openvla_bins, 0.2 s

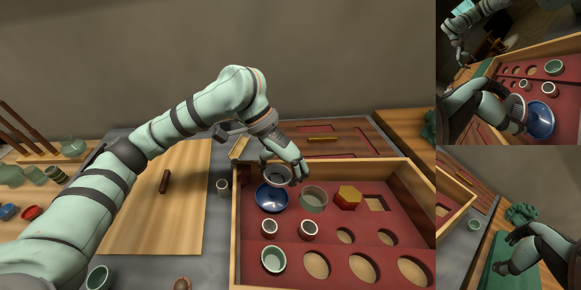R 517 99 226, 14 72 68, 41 -67 62, 46, tips 13 10 104, 18 69 105, 3 69 105. L 133 66 390, 12 73 67, -81 -32 49, 54, tips 13 -1 105, 18 -66 105, 4 -68 105. Base. Head 25 28. Camera 466, -13 -72 -69

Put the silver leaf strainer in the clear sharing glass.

128 128 128 128 128 128 145 128 128 128 128 128 128 128 128 128 166 138 130 131 142 143 123 128 128 128 128 128 128 128 128 128 128 128 128 128 128
